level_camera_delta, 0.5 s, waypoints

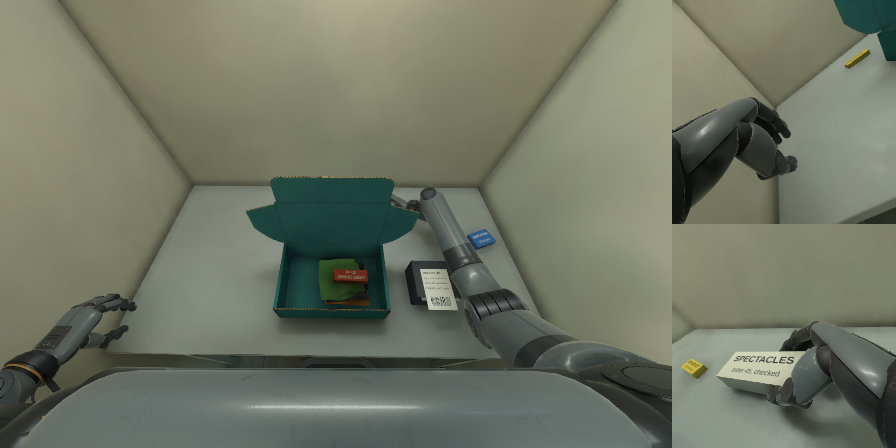R 130 643 517, -81 57 -12, -14 1 99, 53, tips 16 12 124, 27 82 124, 6 81 125, -13 42 57. L -497 557 126, 0 94 35, 0 35 -94, 29, tips 17 -24 123, 26 -70 124, 6 -70 124, -15 -70 121. Base. Head 0 54. Camera 678, 0 81 58, 100 0 0

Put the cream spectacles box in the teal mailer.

R571497491500505501485t504535491i499482497m500480495r500501499 L500500500500500500501t500500500i500500500m500500500r500500500 B500500500
